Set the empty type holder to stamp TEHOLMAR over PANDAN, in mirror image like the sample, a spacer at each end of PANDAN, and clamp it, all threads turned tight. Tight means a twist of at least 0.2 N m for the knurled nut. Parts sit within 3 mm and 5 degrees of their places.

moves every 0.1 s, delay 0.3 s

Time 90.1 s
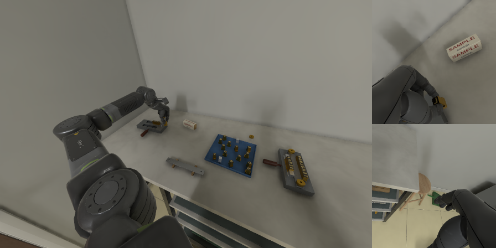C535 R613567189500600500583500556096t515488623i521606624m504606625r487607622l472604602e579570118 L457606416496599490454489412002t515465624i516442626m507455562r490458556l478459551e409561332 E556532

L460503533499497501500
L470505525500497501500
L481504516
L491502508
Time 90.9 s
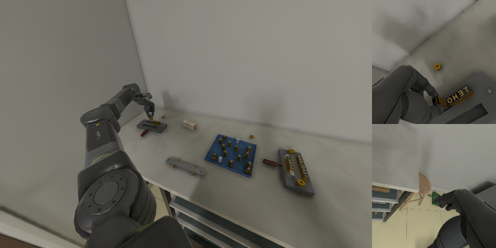C535 R613567189500600500583500556096t515488623i521606624m504606625r487607622l472604602e579570118 L433609435495599487460486409002t515465624i516442626m507455562r490458556l478459551e422559343 E556532

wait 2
L503498499
L504498499
hold
L502498500499500500500
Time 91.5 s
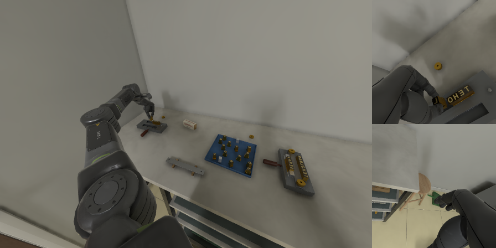C535 R613567189500600500583500556096t515488623i521606624m504606625r487607622l472604602e579570118 L433609435495599488461486409002t515465624i516442626m507455562r490458556l478459551e421559342 E556532

hold
hold
L501499499
L500498498503498499500
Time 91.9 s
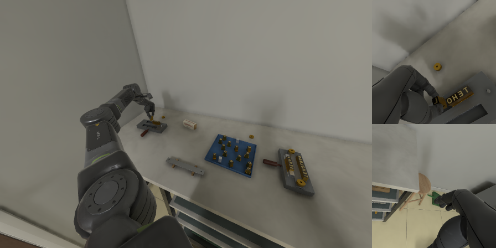C535 R613567189500600500583500556096t515488623i521606624m504606625r487607622l472604602e579570118 L433608434495599487461486409002t515465624i516442626m507455562r490458556l478459551e422559343 E556532

L498498497505497498500
L498500497
L500503498
L502505499
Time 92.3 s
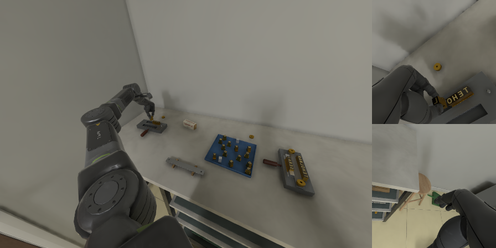C535 R613567189500600500583500556096t515488623i521606624m504606625r487607622l472604602e579570117 L433608434496599489462488408002t515465624i516442626m507455562r490458556l478459551e419560341 E556532

L502505500
L502505500
L502505499
L502505499
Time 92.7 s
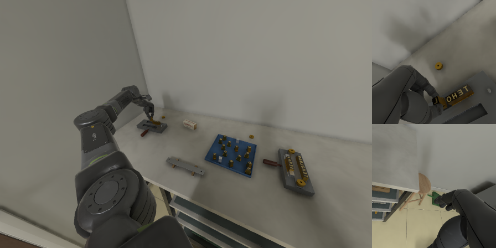C535 R613567189500600500583500556096t515488623i521606624m504606625r487607622l472604602e580570118 L433610434497600491463490408002t515465624i516442626m507455562r490458556l478459551e418560340 E556532

L502504500
L501504500
L502504500
L502502501
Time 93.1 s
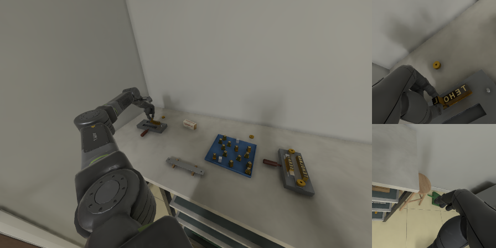C535 R613567189500600500583500556096t515488623i521606624m504606625r487607622l472604602e579570118 L433613434497600491463490408002t515465624i516442626m507455562r490458556l478459551e418560340 E556532

L503500502501500500500
L502500501503500499500
L501502498506500498500
L500504496508500497500
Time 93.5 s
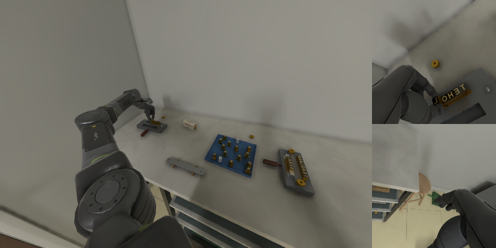C535 R613567189500600500583500556096t515488623i521606624m504606625r487607622l472604602e580570118 L433614434497600491463490408002t515465624i516442626m507455562r490458556l478459551e418560340 E556532

L500505495508500497500e482506485
L501503496506500497500
L502502497504500498500
L502500498502500499500
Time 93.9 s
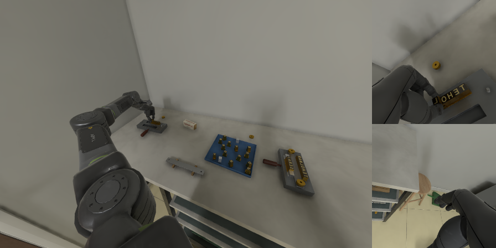C535 R613567189500600500583500556096t515488623i521606624m504606625r487607622l472604602e580570118 L433616434500600500462500407002t515465624i516442626m507455562r490458556l478459551e413561336 E556532

hold
L502499499t504484495i502515495r500499500
hold
Lt504485495
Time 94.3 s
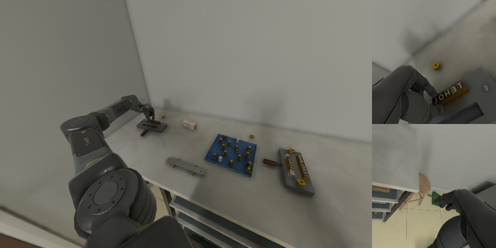C535 R613567189500600500583500556096t515488623i521606624m504606625r487607622l472604602e580570118 L433616433502600504463505407002t515465624i516442626m507455562r490458556l478459551e410562333 E556532

Lt501493498i501508498
L502500500t500501500i500501500r500501500
Lt500502500i500500499
Lt500502500i500499499
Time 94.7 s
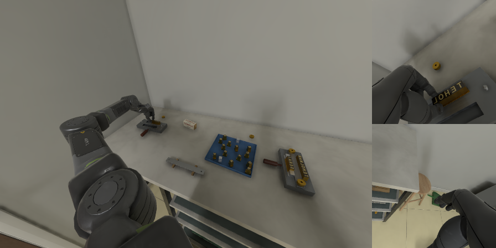C535 R613567189500600500583500556096t515488623i521606624m504606625r487607622l472604602e580570118 L433616433503600504463505407002t515465624i516441626m507455562r490457556l478459551e410562333 E556532

Lt501502500i500498499
Lt501503500i500497500
Lt500504500i499496500m500500502r500502502l500501503
Lt500502500m500502507r500501506
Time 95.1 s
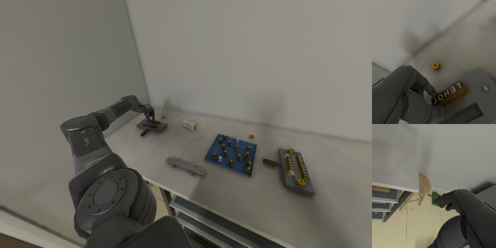C535 R613567189500600500583500556096t515488623i521606624m504606625r487607622l472604602e579570118 L433617433503600504463505407006t515467624i515439626m507455562r490458556l478459551e410562333 E556532

Li500499500m500503507r500501506l501503504
Lm500500505l501501505
Lm500500503r500500502
L501498500r500500502
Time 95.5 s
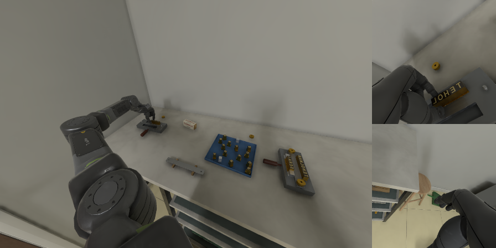C535 R613567189500600500583500556096t515488623i521606624m504606625r487607622l472604602e579570118 L433617433503600504463505407010t515471625i515435626m507456567r490460560l478460554e410562333 E556532

L501495500m499500502r500500502l500500502
L501491500m499500502r500500502
L502486499m500500502r500500502
L505480498m500500502
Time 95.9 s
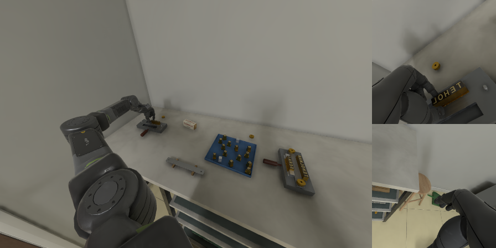C535 R613567189500600500583500556096t515488623i521606624m504606625r487607622l472604602e579570118 L433616433503600504463505407010t515471624i515436626m507457571r490460564l479461559e410562333 E556532

L513481493500499500500m500500502
L525487488
L538494481500498501500
L550497475499497501500
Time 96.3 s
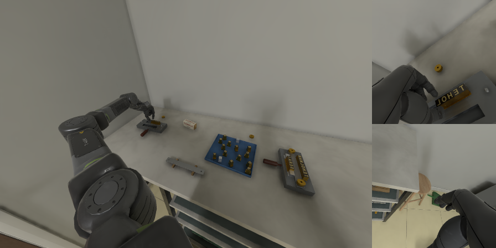C535 R613567189500600500583500556096t515488623i521606624m504606625r487607622l472604602e580570118 L434611432503600504463505407010t515471624i515436626m506457573r490460566l479461560e409561332 E556532

L558499471499497500500
L561499469499497500500e500499500
L562500469499497500500
L562499469500497500500
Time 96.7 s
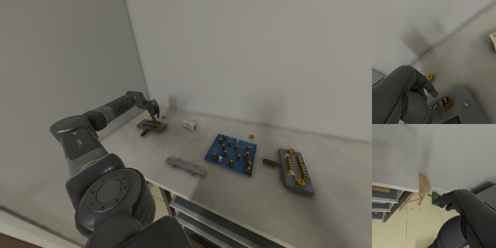C535 R613567189500600500583500556096t515488623i521606624m504606625r487607622l472604602e580570118 L449609424502600504466504406009t515471624i515436626m506457574r490460566l479461560e407558330 E556532

L562500469499497500500
L562500469499497500500
L562500469499497500500
L562499469499497500500
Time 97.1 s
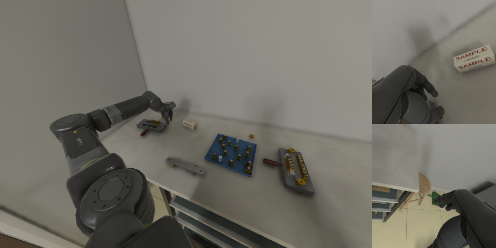C535 R613567189500600500583500556096t515488623i521606624m504606625r487607622l472604602e579570118 L473608412501600504469504405009t515471624i515436626m506457574r490460566l479461560e409558332 E556532

L562500469499496500500
L562500470499496500500
L562500469499497500500
L562499469499497500500e549502527
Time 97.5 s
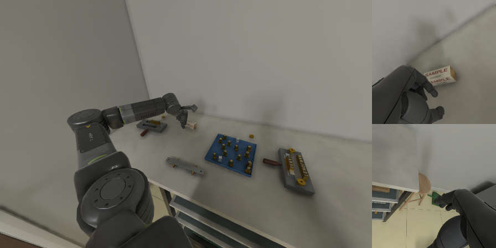C535 R613567189500600500583500556096t515488623i521606624m504606625r487607622l472604602e579570118 L497608399501600503473503404009t515471624i515436626m506457574r490460566l479461560e420559342 E556532

L561500469499497500500e554500524
L561499470500497501500e557499521
L561501468499497501500e563502518
L561500469499497500500e563502513
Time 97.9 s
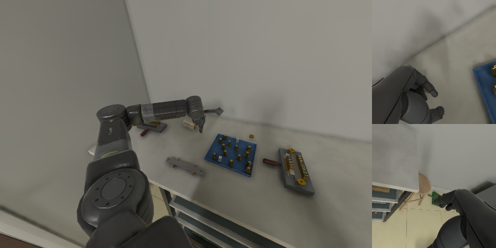C535 R613567189500600500583500556096t515488623i521606624m504606625r487607622l472604602e579570118 L520609387501600502478502402009t515471624i515436626m506457574r490460566l479461560e438560352 E556532

L561500469499497500500e565502508
L561499470500497500500e567501502
L556503471500497500500e564502497
L549506474500498500500
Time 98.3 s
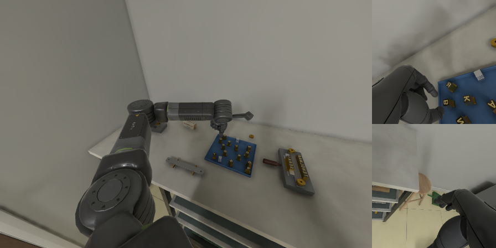C535 R612567189500600500583500556096t515488623i521606624m504606625r487607622l472604602e579569118 L544609374500600501482501402009t515471624i515436626m506457574r490460566l479461560e463560357 E556532

L536507481500498500500
L522506488
L510503495
hold
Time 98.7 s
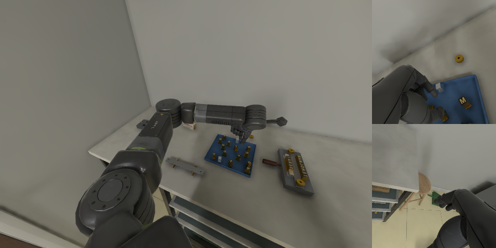C535 R613568189500600500583500556096t515488623i521606624m504606625r487607622l472604602e579570118 L565611364500600501486500401009t515471624i515436626m506457574r490460566l479461560e486562355 E556532

hold
hold
hold
hold
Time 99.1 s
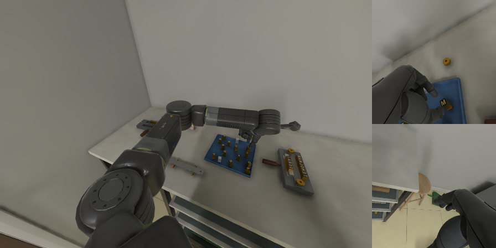C535 R613567189500600500583500556096t515488623i521606624m504606625r487607622l472604602e579570118 L570612361500600501487501401009t515471624i515436626m506457574r490460566l479461560e489563354 E556532

hold
L498500500
L497500501
L497500501
hold
L499499500
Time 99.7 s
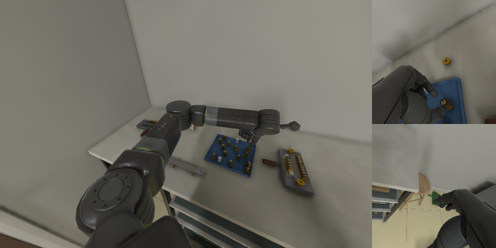C535 R613567189500600500583500556096t515488623i521606624m504606625r487607622l472604602e579570118 L569612361500600501486501401009t515471624i515436626m506457574r490460566l479461560e489563355 E556532

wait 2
L500502500499500500500
L502507500
L503512499
L503513499
L501511500
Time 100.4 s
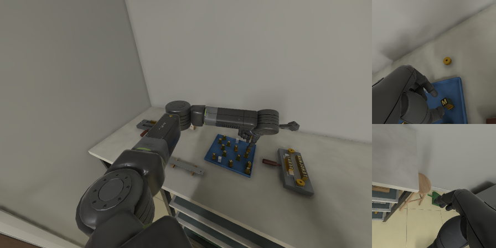C535 R613567189500600500583500556096t515488623i521606624m504606625r487607622l472604602e579570118 L569613361500600500487500401009t515471624i515436626m506457574r490460566l479461560e489564355 E556532

L500507500
L499504500
hold
hold
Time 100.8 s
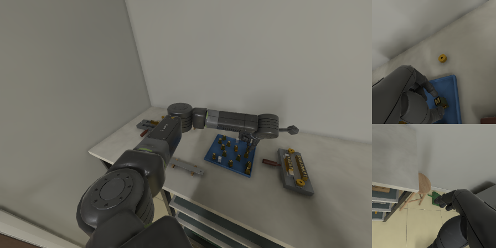C535 R613567189500600500583500556096t515488623i521606624m504606625r487607622l472604602e579570118 L570618361500600500486500401009t515471624i515436626m506457574r490460566l479461560e490566354 E556532

hold
Lt500496500i500505500
Lt500495500i500506500
Lt500495500i501507500
Lt500495500i501507500
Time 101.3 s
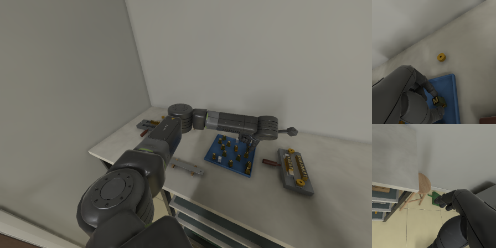C535 R613567189500600500583500556096t515488623i521606624m504606625r487607622l472604602e579570118 L570619361500600500486500401008t515470625i515437626m506457574r490460566l479461560e490566354 E556532

Lt500498499i501504499
Lt500492497i501509496m500500499r500500499l500500499
Lt501487495i502514494m500500497r500500497l500500497
Lt501484495i502514495l501500497
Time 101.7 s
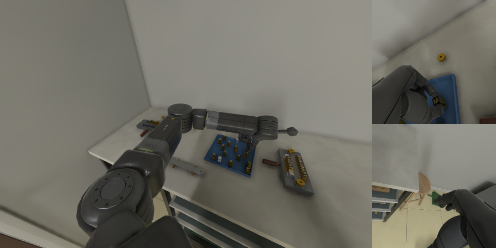C535 R613567189500600500583500556096t515488623i521606624m504606625r487607622l472604602e579570118 L570618361500600500486500401003t515467625i516441627m506457574r490460566l479461560e490566354 E556532

L500497501t502485495m500500497r500500497
L500493501m500500497r500500497l501499498
L499486500m500500497l500500498
L499477500m500500497r500500497l500500498
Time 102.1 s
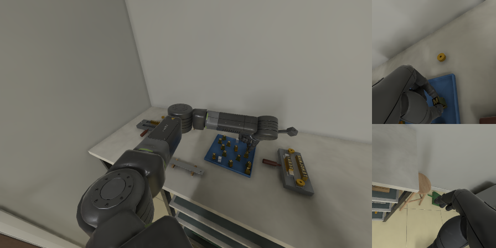C535 R613567189500600500583500556096t515488623i521606624m504606625r487607622l472604602e579570118 L570619361500600500486500401002t515466624i516442626m506457571r490460563l479461557e490566354 E556532

L496471502m500500497r500500497l500500498e496485502
L489471506
L478477511499501500500m500500497r499499498l500499498
L464487519498502500500
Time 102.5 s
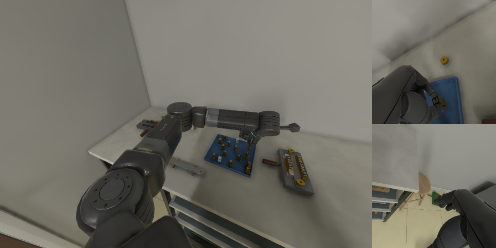C535 R613567189500600500583500556096t515488623i521606624m504606625r487607622l472604602e579570118 L570611361500600500486500401001t515465624i516442626m506456567r491460559l479461554e489563354 E556532

L452494525498503500500
L444499529498503500500m500499498r500499498l500499499
L440500531498503500500e435499500
L440500531498503500500e437497495
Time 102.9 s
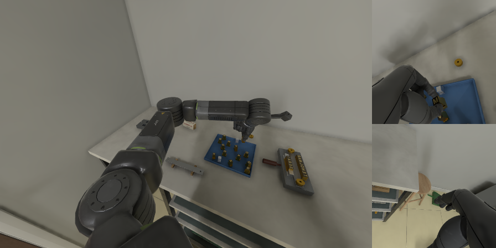C535 R613567189500600500583500556096t515488623i521606624m504606625r487607622l472604602e579570118 L558605368500600498484498401002t515465624i516442626m506456565r490459558l479460552e476560357 E556532

L440499531498503501500i503515494r500498499l500499499e437497490
L441499530498503501500
L441499531499503501500
L440500531499503500500
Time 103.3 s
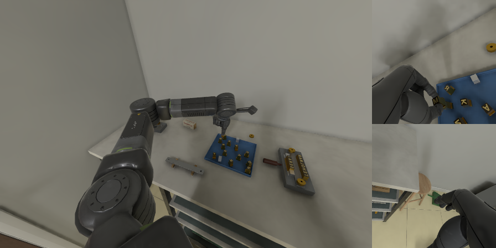C535 R612567189500600500583500556096t515488623i521606624m504606625r487607622l472604602e579570118 L535605380499600496480496402002t515465624i516442626m506455563r490458556l478458551e451559355 E555532

L440499531499503500500
L441499531498503500500
L441500531498503501500
L441499531499504501500
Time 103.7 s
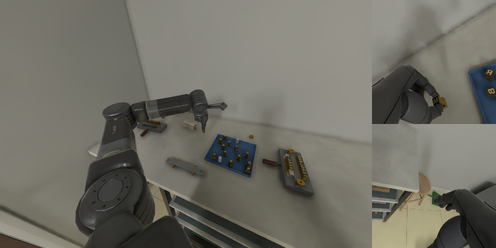C535 R613567189500600500583500556096t515488623i521606624m504606625r487607622l472604602e579570118 L512605392499600494476494403002t515465624i517442626m506455563r490457556l478458551e430559348 E556532

L442499530499504501500e474501482
L442499530499503500500t503487496e479501483
L441500531498503500500e484502487
L442500531499503501500e489502491
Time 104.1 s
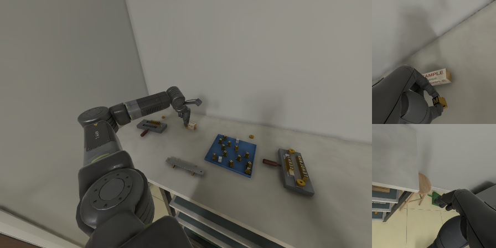C535 R613567189500600500583500556096t515488623i521606624m504606625r487607622l472604602e579570118 L488605404497600492471491405002t515465624i517442626m506455563r490457556l478458551e418559340 E556532

L441499531499503501500
L442499530499504501500
L442499531499504501500
L443499531499503501500
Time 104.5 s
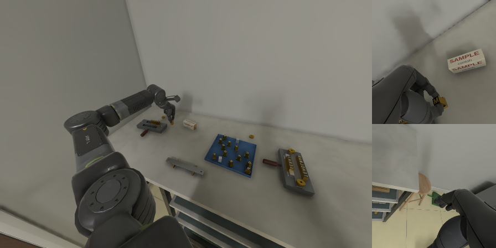C535 R613567189500600500583500556096t515488623i521606624m504606625r487607622l472604602e579570118 L465606417497599490467489406002t516466624i517442626m506455563r490457556l478458551e413560336 E556532

L444500530499503501500
L451503526499503501500
L460505521
L473504514500502502500
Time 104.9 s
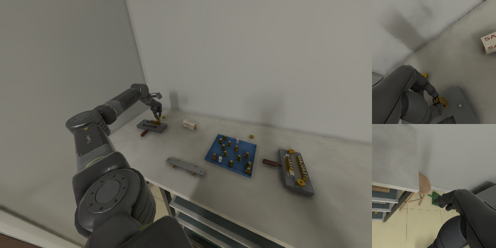C535 R613567189500600500583500556096t515488623i521606624m504606625r487607622l472604602e579570118 L439606430496599487463487408002t516466624i517442626m506455563r490457556l478458551e416559338 E556532

L484503508
hold
hold
hold
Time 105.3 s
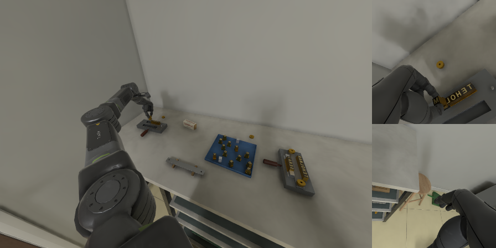C535 R613567189500600500583500556096t515488623i521606624m504606625r487607622l472604602e579570117 L429608435495599487461486409002t516466624i517442626m506455563r490457556l478458551e423559344 E556532

hold
hold
L502498500
L503498499
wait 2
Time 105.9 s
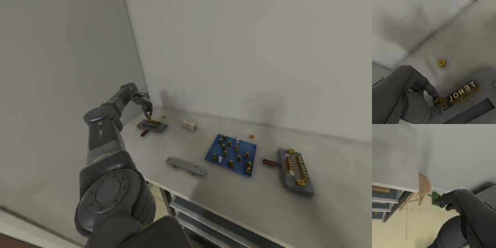C535 R613567189500600500583500556096t515488623i521606624m504606625r487607622l472604602e579570118 L429608436494599487461486409002t516466624i517442626m506455563r490457556l478458551e424559344 E556532

hold
L501500500500499500500
L501502500502498499500
L501504499503498499500
L501505498503498499500t502486495i501514495
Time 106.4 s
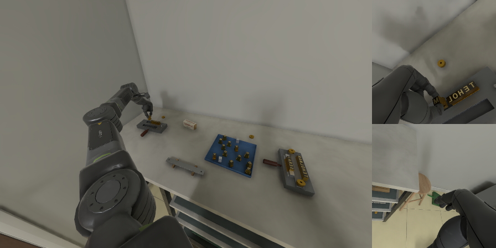C535 R613567189500600500583500556096t515488623i521606624m504606625r487607622l472604602e579570118 L430608435494599487461486409002t516466624i517442626m506455563r490457556l478458551e423559344 E556532

L503505498
L502505499
L502505500
L502505500
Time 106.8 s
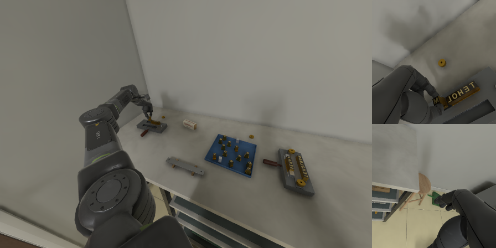C535 R613567189500600500583500556096t515488623i521606624m504606625r487607622l472604602e580570118 L430610435496599490463489408002t516466624i516442625m506455563r490457556l478458551e420559341 E556532

L502504499
L502504499
L502503500
L503501502
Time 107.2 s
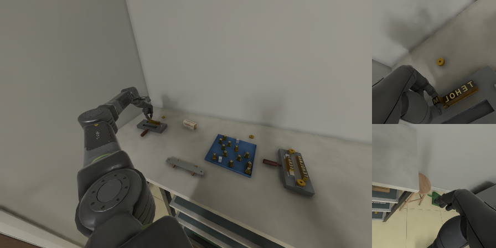C535 R613567189500600500583500556096t515488623i521606624m504606625r487607622l472604602e579570118 L430613435496599490463489408002t516465624i516442626m506455563r490457556l478458551e420559341 E556532

L503500502502500500500
L502501500504500499500
L500502497506500497500
L501503495508500496500
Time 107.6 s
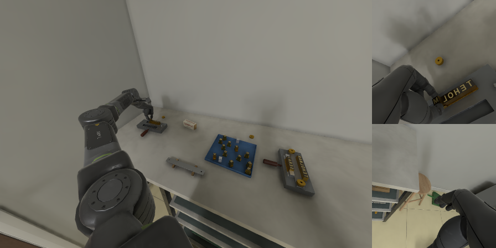C535 R613567189500600500583500556096t515488623i521606624m504606625r487607622l472604602e580570118 L430614436496599490463490408002t516465624i516442626m506455563r490457556l478458551e420560342 E556532

L501504495507500497500
L502503496506500498500
L502502497
hold
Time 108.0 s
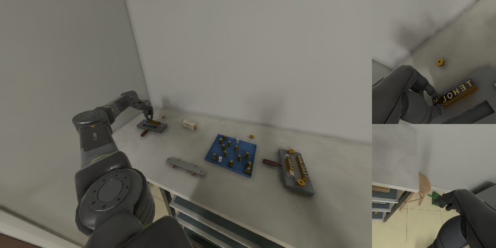C535 R613567189500600500583500556096t515488623i521606624m504606625r487607622l472604602e580570118 L430616435500600499463499407002t515465624i516442626m506455563r490457556l478458551e414559336 E556532

hold
L501498500500500500500
hold
hold
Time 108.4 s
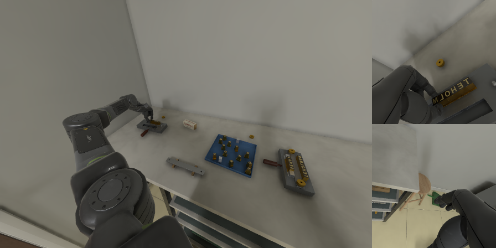C535 R613567189500600500583500556096t515488623i521606624m504606625r487607622l472604602e580570118 L430616434501600503463503407002t515465624i516441626m506455563r490457556l478458551e412559335 E556532

L502499499
hold
Lt502493498i501508497
L502500499t500499500i500501500
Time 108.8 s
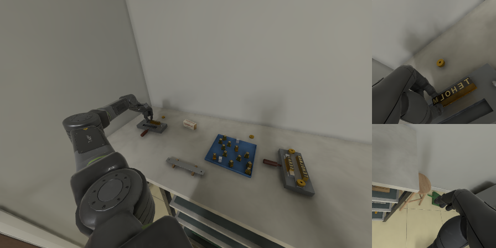C535 R613567189500600500583500556096t515488623i521606624m504606625r487607622l472604602e580570118 L430616434501600503463504407002t515465624i516442626m506455563r490457556l478458551e412559335 E556532

Lt500501500i500499500
L502500499t500502500i500499500
Lt501502500i500499500
Lt501503500i500498500
L501499500i499497500
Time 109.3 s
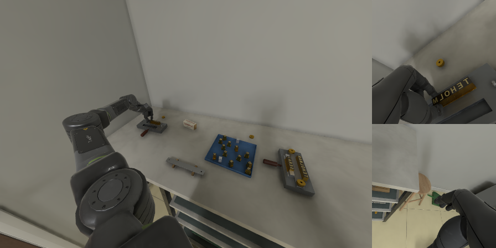C535 R613567189500600500583500556096t515488623i521606624m504606625r487607622l472604602e580570118 L430617434501600503463503407004t515467624i515439626m506455563r490457556l478458551e412560335 E556532

Lt500501500
Li500498499m500501504r500501502l500501501
Lt500501500r500502506l501503503
Lm500502505r500502504l500501504
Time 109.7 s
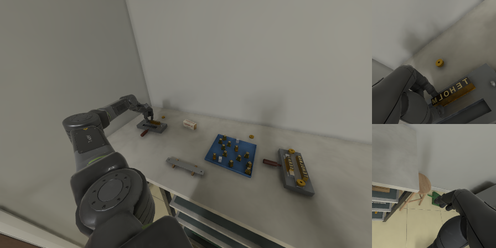C535 R613567189500600500583500556096t515488623i521606624m504606625r487607622l472604602e580570118 L430617434501600503463503407008t516469624i515437626m506455563r490457556l478458551e412560335 E556532

Lm500500506r500501507l500501503
L501496500r500501505l500500502
L501492500m500499504r500501505l501502503
L502487499500501500500r500500502l501502503
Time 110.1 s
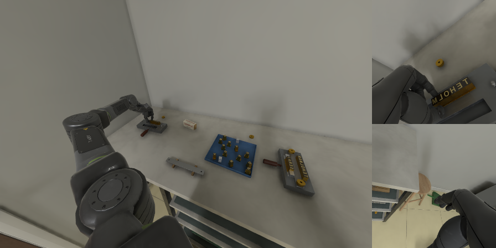C535 R613567189500600500583500556096t515488623i521606624m504606625r487607622l472604602e580570118 L430617434501600503463503407009t515470624i515436625m507457568r490459560l478460554e412560335 E556532

L504481498500502500500m500500502r500500501l501501503
L510480493500507500500
L519486485500515500500
L531493475499525500500l500499501
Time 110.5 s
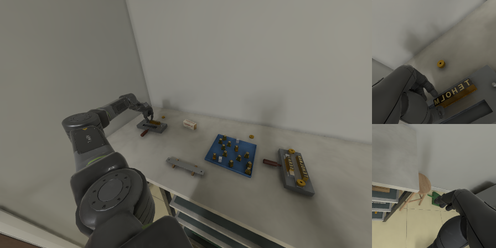C535 R613567189500600500583500556096t515488623i521606624m504606625r487607622l472604602e580570118 L430614434501600503462503407009t515470624i515435625m507456573r490460566l479462557e412559334 E556532

L541496467499535500500
L549498461500541500500
L553499457500545500500
L554499456499545500500
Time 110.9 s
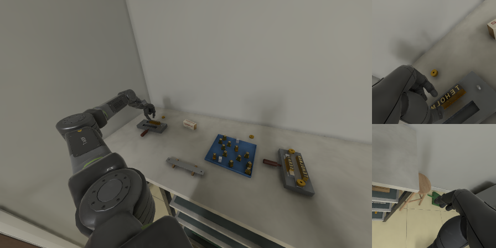C535 R613567189500600500583500556096t515488623i521606624m504606625r487607622l472604602e580570118 L439609427502600502441503419009t515470624i515435625m507457574r490460566l479461559e409559332 E556532

L555499457499546500500
L555499457499546500500
L555499456499546500500
L555499456499545500500
